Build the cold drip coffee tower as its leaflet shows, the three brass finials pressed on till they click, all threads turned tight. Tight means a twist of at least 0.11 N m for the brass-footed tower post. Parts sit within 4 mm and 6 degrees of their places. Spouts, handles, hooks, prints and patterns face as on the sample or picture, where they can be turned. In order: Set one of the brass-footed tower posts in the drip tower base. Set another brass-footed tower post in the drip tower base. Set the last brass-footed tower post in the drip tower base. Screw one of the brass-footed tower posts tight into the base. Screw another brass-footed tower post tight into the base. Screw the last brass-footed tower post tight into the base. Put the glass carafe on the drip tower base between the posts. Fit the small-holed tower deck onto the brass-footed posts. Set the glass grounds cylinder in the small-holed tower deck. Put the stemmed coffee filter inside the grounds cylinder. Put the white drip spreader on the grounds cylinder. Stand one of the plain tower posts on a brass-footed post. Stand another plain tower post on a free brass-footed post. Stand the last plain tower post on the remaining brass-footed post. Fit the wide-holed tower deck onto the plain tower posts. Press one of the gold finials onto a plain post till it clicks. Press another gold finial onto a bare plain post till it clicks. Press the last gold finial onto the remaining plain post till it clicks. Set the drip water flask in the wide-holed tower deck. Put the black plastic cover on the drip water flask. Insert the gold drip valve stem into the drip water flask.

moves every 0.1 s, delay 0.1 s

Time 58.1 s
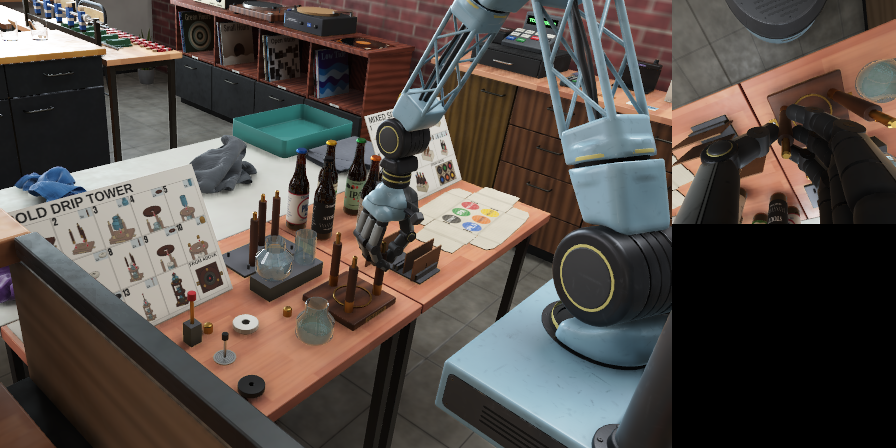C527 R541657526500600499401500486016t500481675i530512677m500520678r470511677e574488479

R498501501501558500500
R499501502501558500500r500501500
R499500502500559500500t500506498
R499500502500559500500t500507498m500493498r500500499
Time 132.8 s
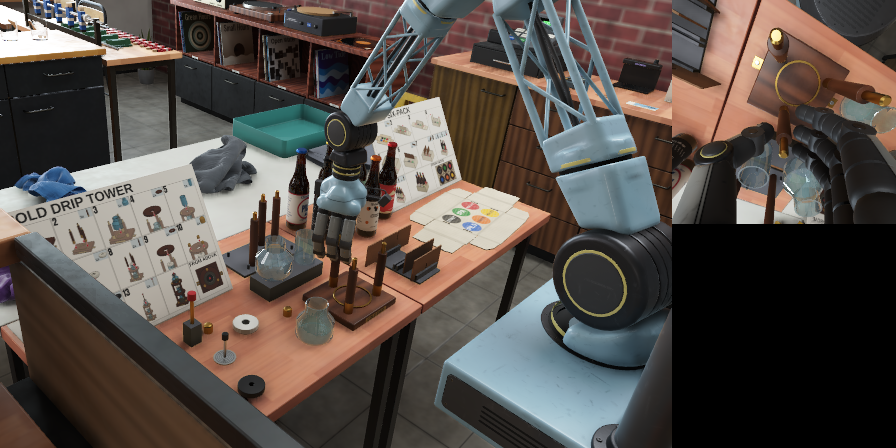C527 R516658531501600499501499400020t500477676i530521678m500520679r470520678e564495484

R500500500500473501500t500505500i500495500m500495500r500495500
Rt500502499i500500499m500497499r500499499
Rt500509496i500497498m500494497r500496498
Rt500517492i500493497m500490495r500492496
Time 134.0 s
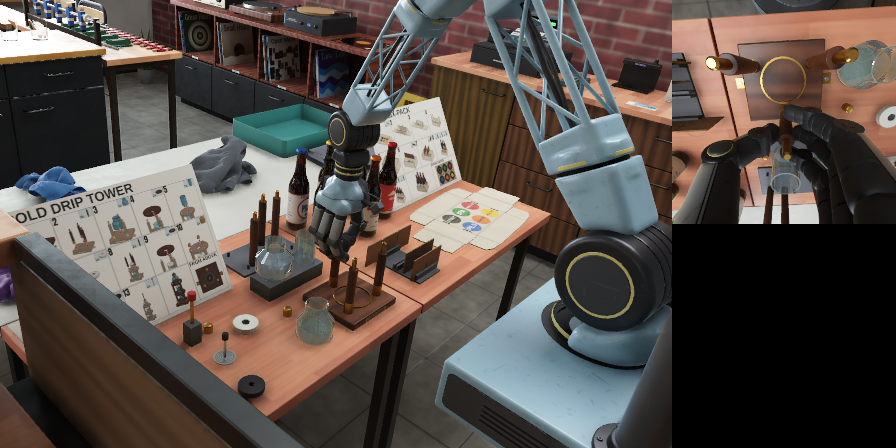C527 R516658531500600499415499448014t500483675i530508674m500520679r470506674e553494476

R498499500500558500500t500509497i500504502m500489497r500504502
R499499500501557500500t500508497
R499500501500556499500t500506497i500503501m500490497r500503501
R498500501500555499500t500505498i500503501m500491497r500503501e475506481
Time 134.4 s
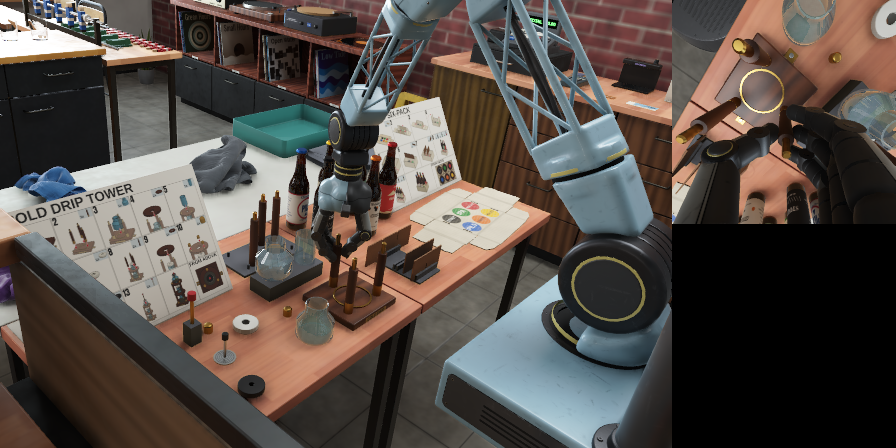C527 R516658531500600499403500525015t500482675i530512676m500520679r470510676e545496469

R499500501500555500500r500503501
R500500501501556500500m500491497
R500500501500556500500t500509497i500499500m500490497r500499500e474509481
R500500501500554500500
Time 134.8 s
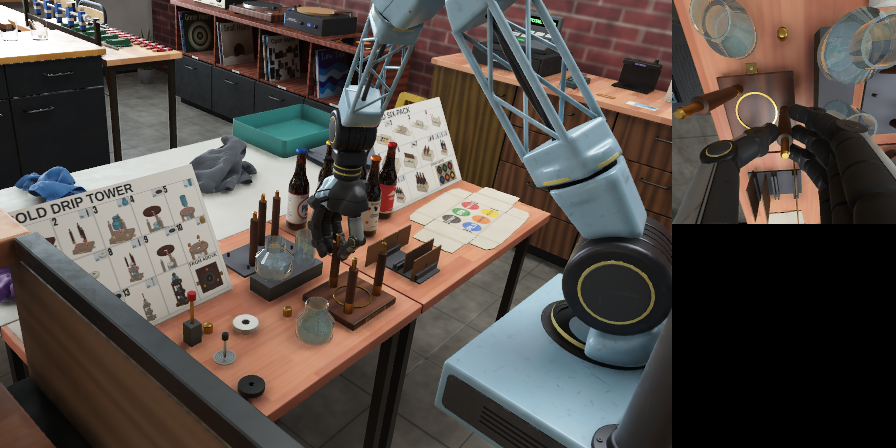C527 R516658531500600499458501591015t500481675i530514677m500519679r470512677e536498461

R500500501500553499500i500498499m500489496
R501500501500552499500m500489497
R501500501500552500500t500508497i500500499m500490497
R501500501500552500500t500516493i500496498m500486495r500496498
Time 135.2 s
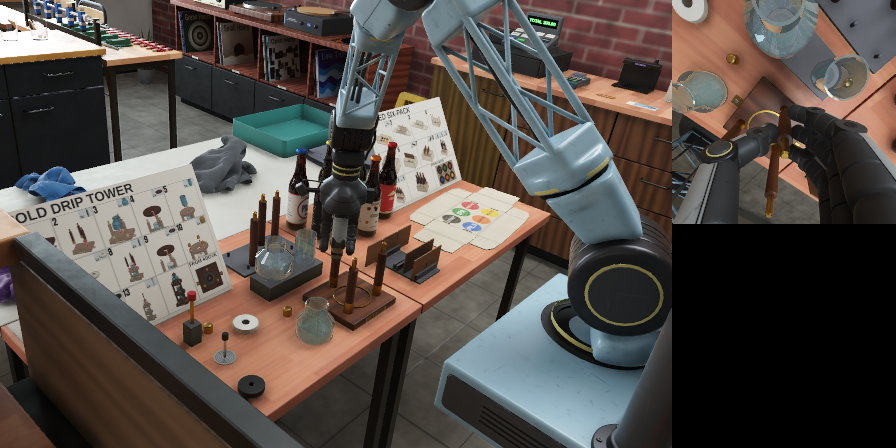C527 R516658531500600499522501598015t500481675i530512676m500519679r470511676e527503455

R501500501500551500500t500525488i500492497m500481493r500491496e475515483
R501500501500550499500t500527487i500491497m500480492r500491496
R502500501500550499500m500479492
R502500501500550500500m500477492r500497499
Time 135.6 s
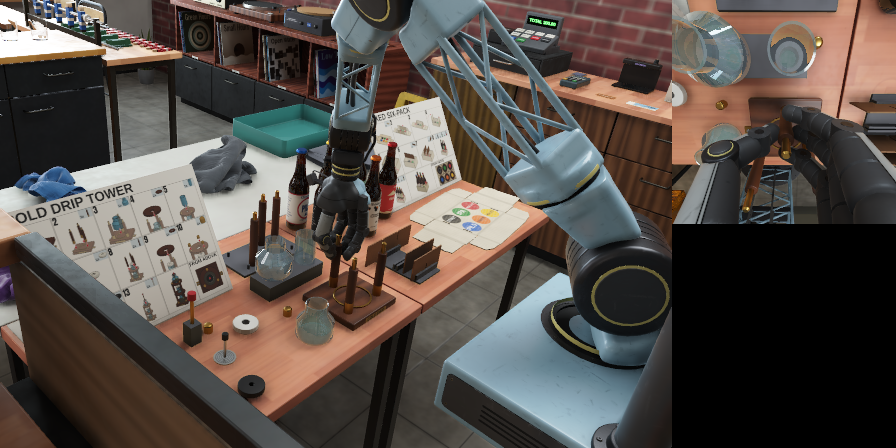C527 R515658531501600499581500559013t500483675i530504673m500520679r470502673e518509448

R503500501500549500500
R503500500500548500500t500524488m500477491e480519485
R503500500500548500500
R503500500500549500500t500523489r500501501
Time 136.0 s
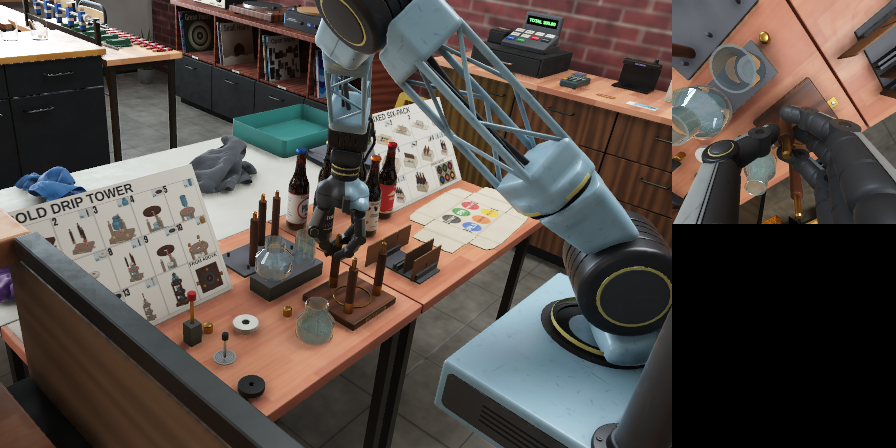C527 R515658531500600500600500495014t500484675i530503673m500521679r470501672e510516441

R503500500500543500500
R504500501500526500500t500522490i500501501
Rt500521490m500477491
Rt500520490
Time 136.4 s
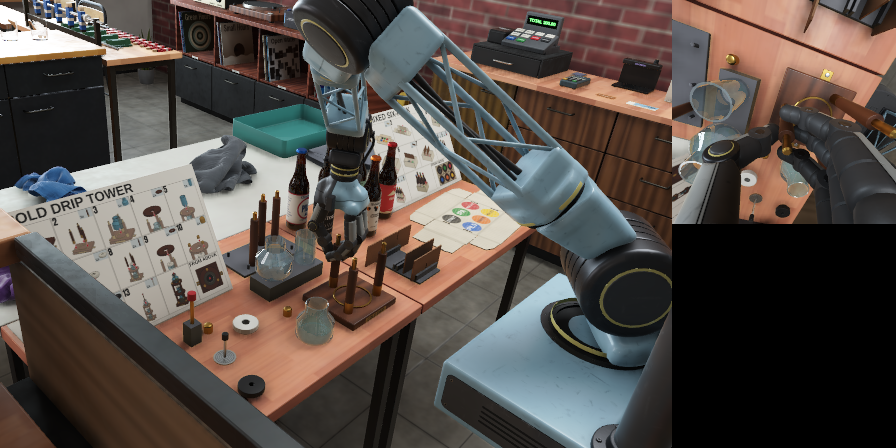C527 R515658530500600500590500456013t500484675i530504673m500520679r470502673e507520438

Rt500520491m500478492r500501500
Rt500513494m500485495
R505499502t500503499m500496499r500499500
R505498502t500499500m500501500r500499500
Ri500501500r500501500
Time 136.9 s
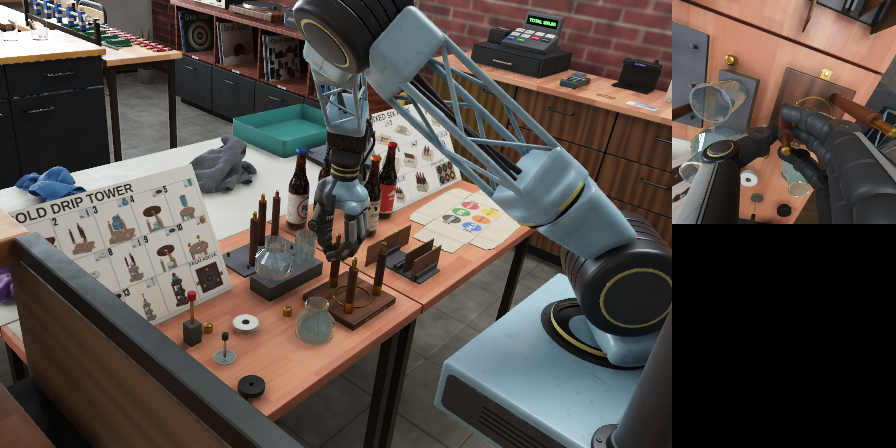C527 R516658531500600500590500456017t500481676i530504673m500521679r470502673e507520439

Rt500501499i500502500m500501500r500502500
Rt500501499m500502500r500503500
Rt500499499i500504500m500504500r500504500
Rt500494499i500513502m500506499r500514502
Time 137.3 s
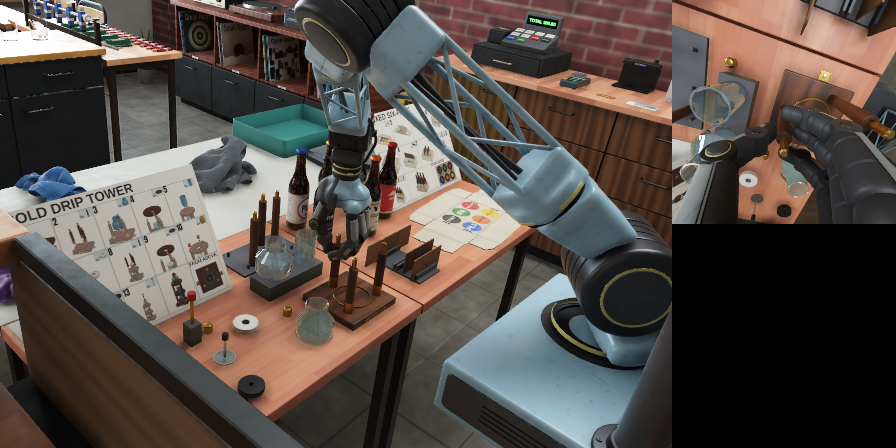C527 R516658531500600500590500456021t500479676i530506673m500523679r470504673e507519439

Rt500491500i500516504m500505499r500518504
R500500500t500491500i500515504m500502499r500516504
Rt500496501r500510503
R500497500t500500501i500505501r500506501
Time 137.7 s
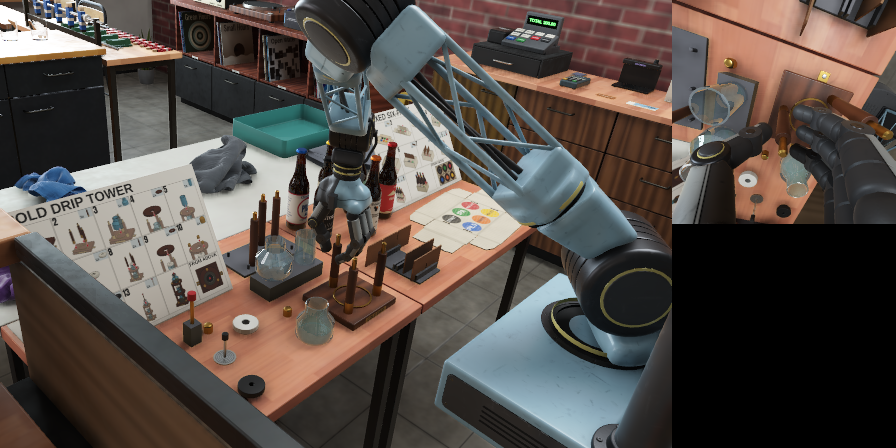C527 R516658531500600500590500456033t500470676i530523678m500527678r470523677e507520439

R500488500m500499500r500503501
R500478500e504492491
R500470500t500501500
R500468499i500501500
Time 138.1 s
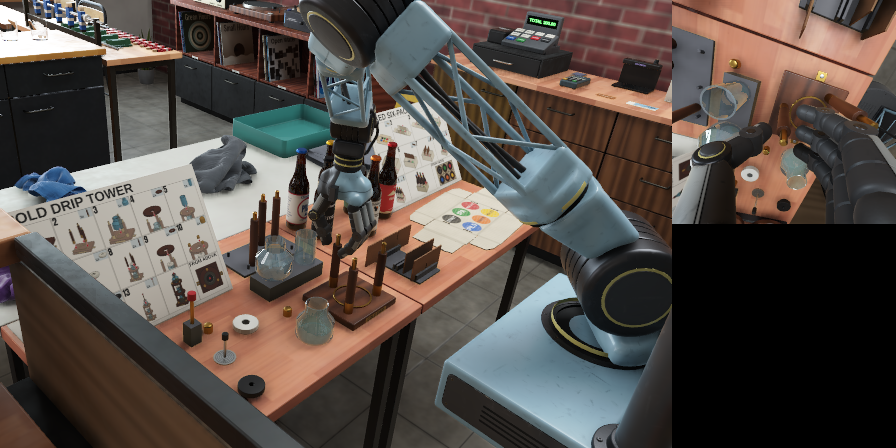C527 R516650531500600500590500456031t500472676i530525678m500526678r470525678e509516435

R501470500
R501477500
R500488500
R500496500
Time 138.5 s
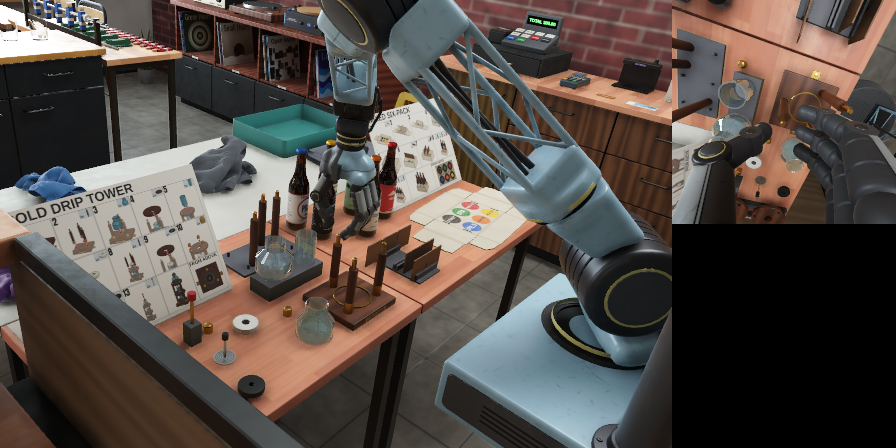C527 R516640531500600500590500456031t500472676i530525678m500526678r470525678e512511432

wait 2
R500500500t500499500i500502501m500501500r500502501
Rt500488504i500520505m500513504r500517503
Rt500465506i500546505m500535505r500553502
Rt500450503i500572492m500548502r500582487
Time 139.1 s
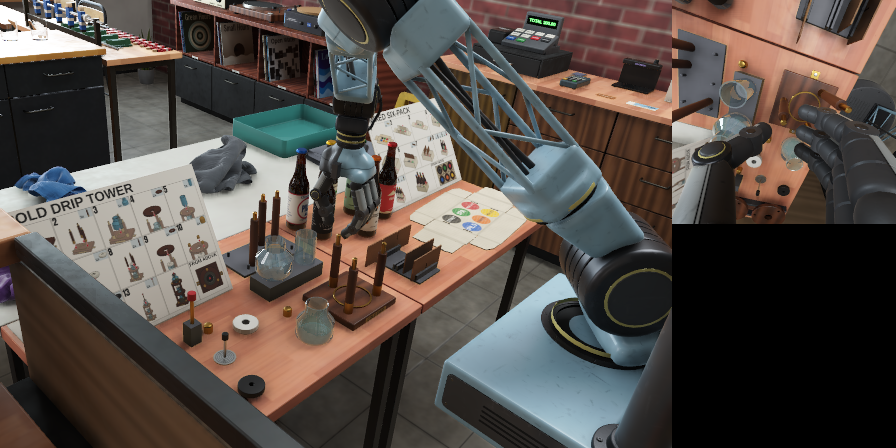C527 R516640531500600500590500456056t500460680i530546683m500540682r470545682e512511432

Rt500448497i500577475m500547497r500572481
Rt500465494i500554475m500534494r500541482
Rt500480494i500524486r500519487
Rt500491496i500510492r500512490
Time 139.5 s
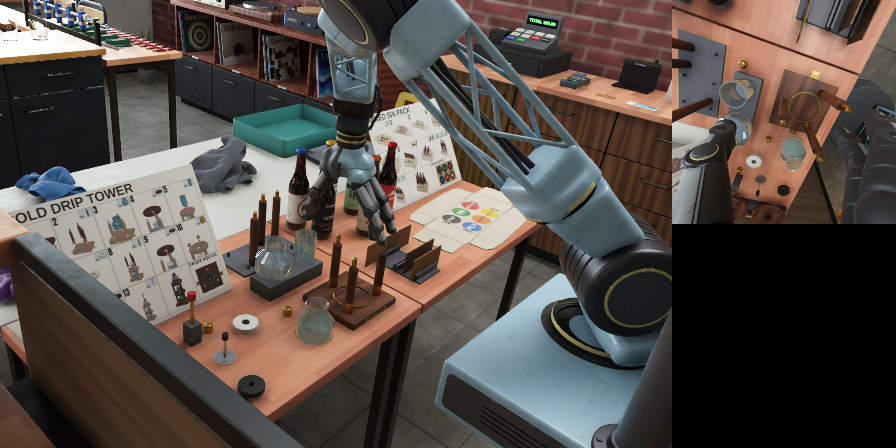C527 R516640531500600500590500456150t500414679i530619662m500586679r470614665e512511432

hold
R500500500500495500500
R500500500500477500500
R500499501500461500500e515486509
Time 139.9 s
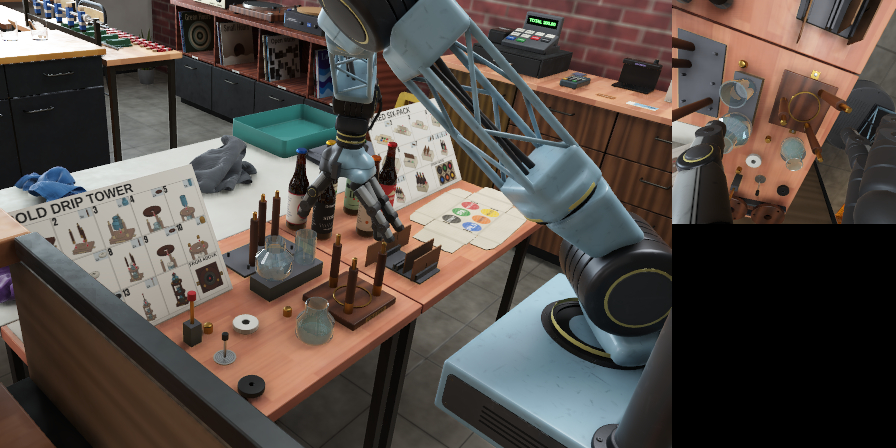C527 R516640531500600500595499468152t500408676i530623658m500590678r470624657e514510433

R501499501500452500500
R500500500500451500500
R500499500500450500500
R500499500500450500500e521483513
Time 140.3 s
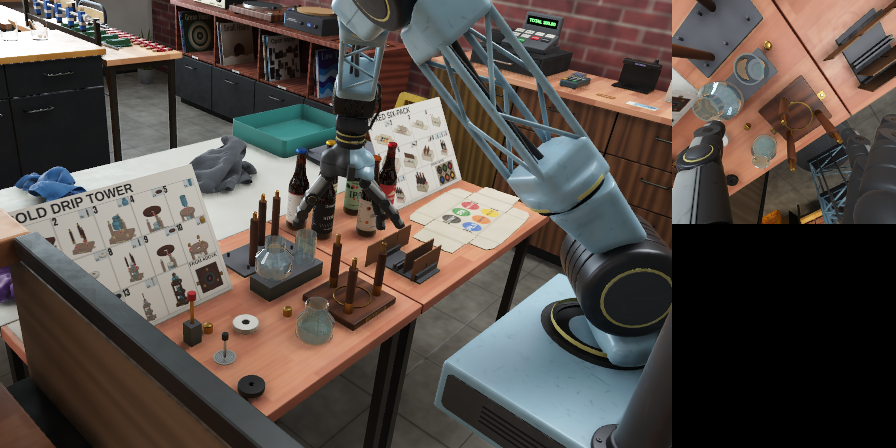C527 R516640531500600499596500528152t500407676i530623658m500590678r470624657e523502439

R500499500500450500500
R500500500500450500500
R500499500500452500500t500502500m500498500
R500493500500467501500t500505500m500495500
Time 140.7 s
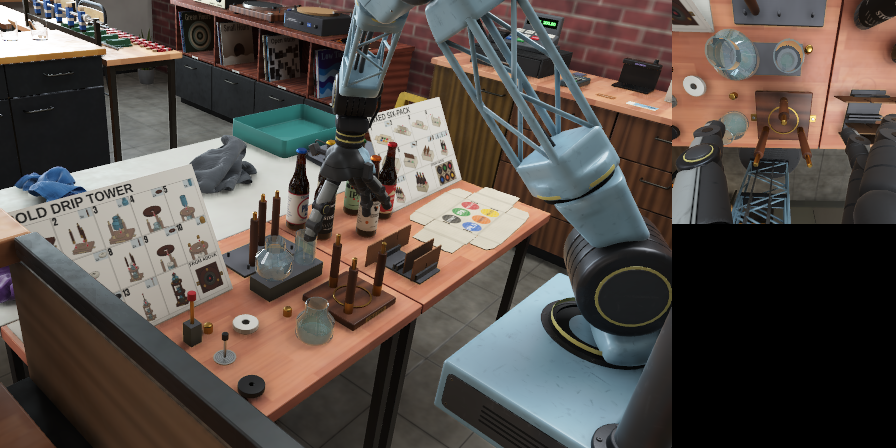C527 R516640531501600500546500589152t500408676i530623658m500590678r470624657e531496445

R500487499501484501500t500508500m500492500
R499487493501491503500t500510500m500490500
R498493486502488505500t500510500m500490500e520485493
R497499479502485507500t500509500m500489500e524484494
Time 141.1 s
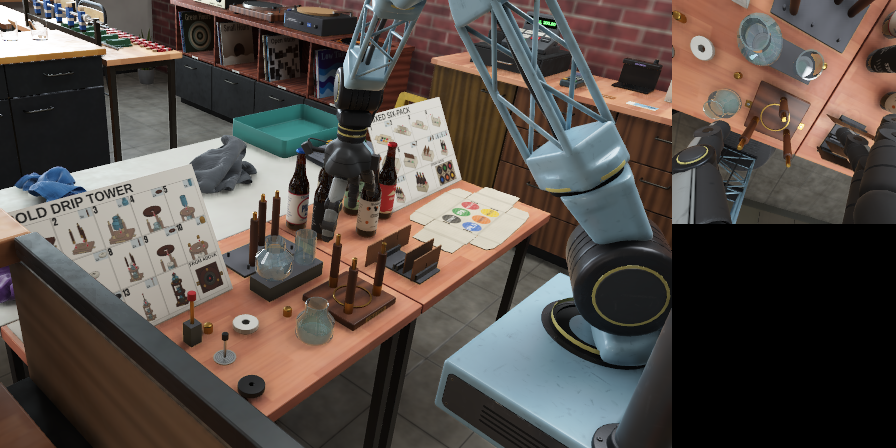C527 R515636529497600501525500597136t500419676i530623658m500578678r470624657e539490444

R495503474501484507500t500507500m500490500
R493506468501484507500t500506499m500489500
R492509464500484507500t500506499m500489500
R492510461500484508500t500507499m500489500
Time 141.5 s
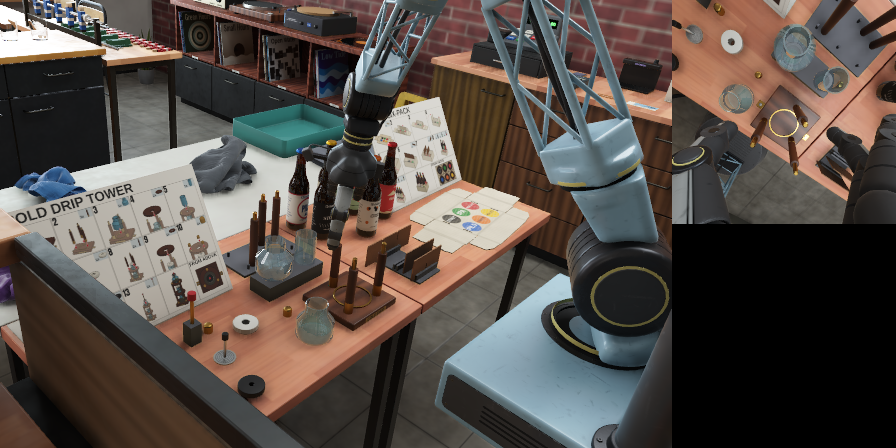C527 R513638518488599501505500600117t500426676i530623658m500567678r470624657e549484443

R491511461499484508500t500508500m500489500
R491512462499484507500t500508500m500489500
R491514464499484507500t500509500m500488500
R492515469498483507500t500509500m500488500
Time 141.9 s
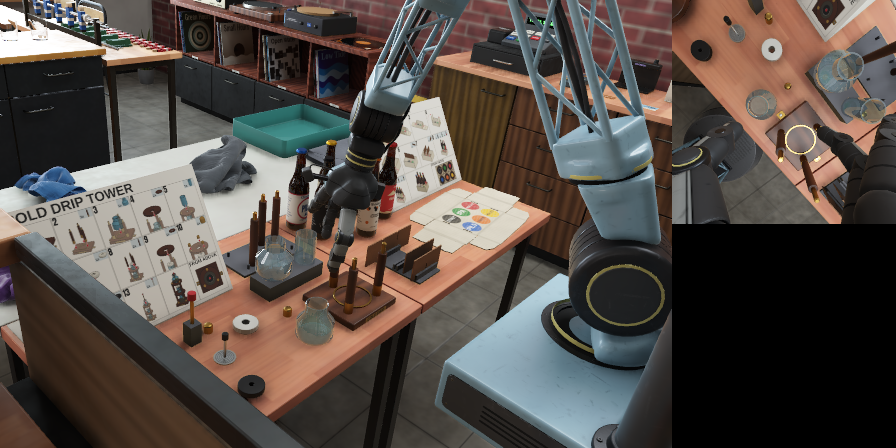C527 R510643502478597496481500598096t500434676i530623658m500553678r470624657e556481445

R495516475497484507500t500509500m500495500
R497520484497486507500t500509500m500495500
R498524492498488506500t500510500e491512527
R500525497498493503500t500509500m500497500e487514525
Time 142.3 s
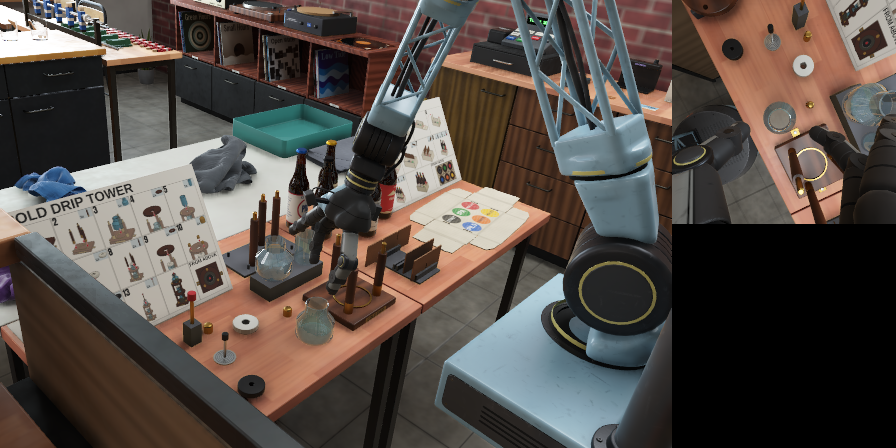C527 R508650492471595488460499592077t500444676i530623658m500545678r470624657e555484454

R500522499t500510500e488513520
R501513500t500505500i500500499m500490499r500499502e494508512
R501505501t500501500i500501499m500499500r500501500
Rt500502500i500502498
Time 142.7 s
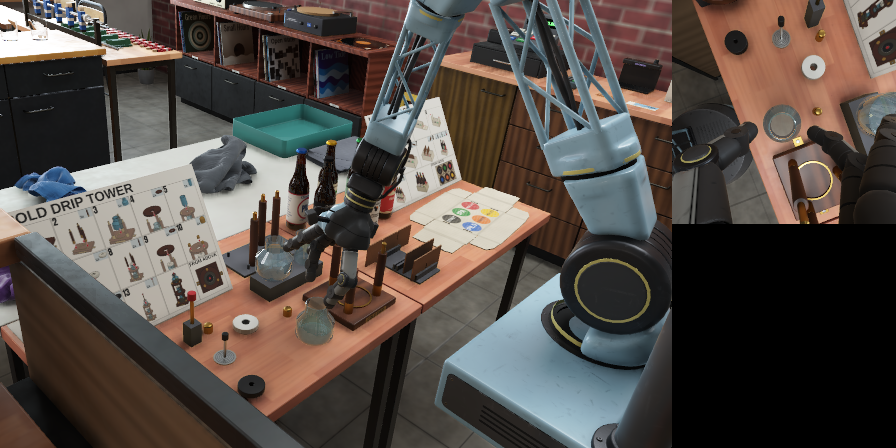C527 R508658492470594485457500590062t500453676i530621660m500538678r470625657e552487459

Rt500503500i500505496
hold
Ri500502498
Rm500501500
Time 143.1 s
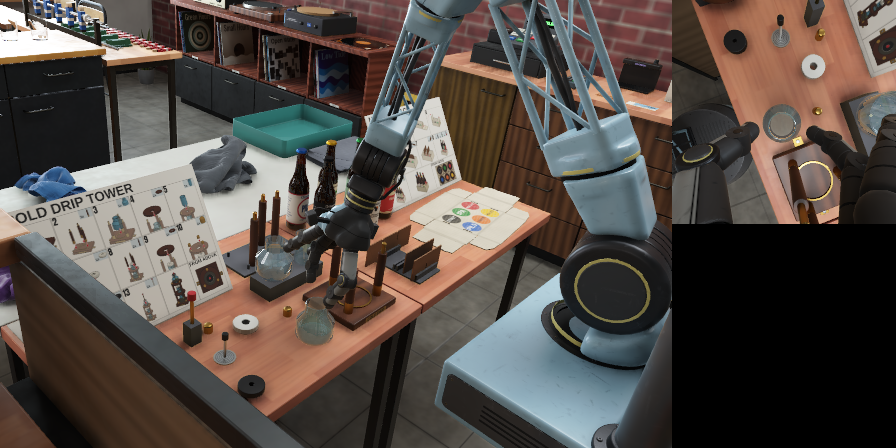C527 R508658492470594485457500590063t500455676i530625657m500541678r470624658e552487459

hold
R500501500
R499506499500499500500
R499512498
R498518498
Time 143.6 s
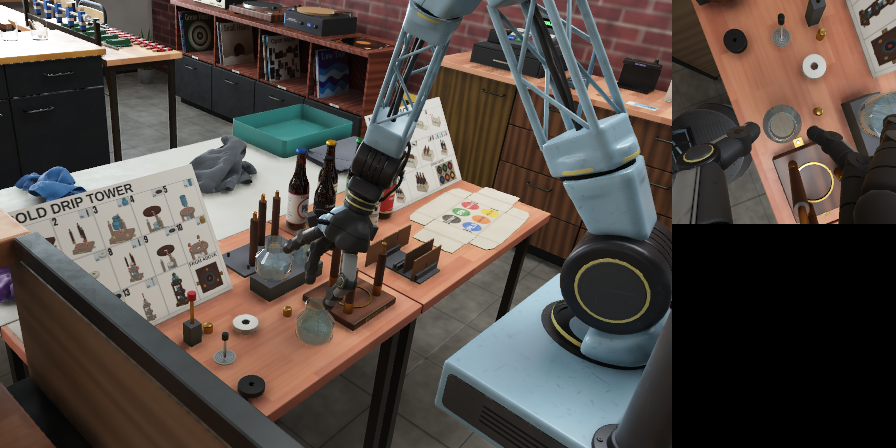C527 R507661491470594485456500590063t500455676i530624657m500542678r470624658e551489461

R499521498t500502500m500499500r500501499
R499520499t500505500m500495500
R500517500t500505500
R500509500t500505500m500495500
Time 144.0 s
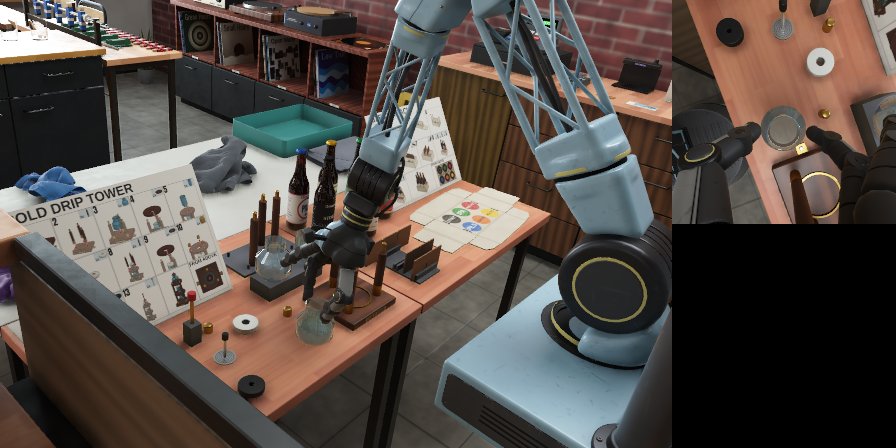C527 R507669491470594485456500590056t500459676i530624657m500538678r470623658e547494467

R500503500t500505500m500495500
Rt500506500m500495500
R500500500t500506500m500495500
Rt500506500m500495500
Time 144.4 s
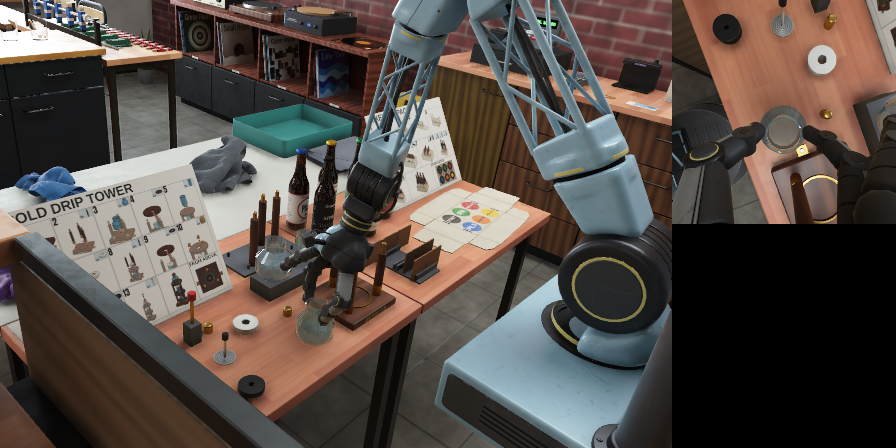C527 R507669491470594485456500590046t500464676i530624657m500533678r470623658e547494468

Rt500506500m500495500
Rt500506498i500499501m500491497r500500499
Rt500513496i500494505m500479493r500497502
Rt500519493i500493506m500469488r500494505
Ri500492506m500471490r500493505
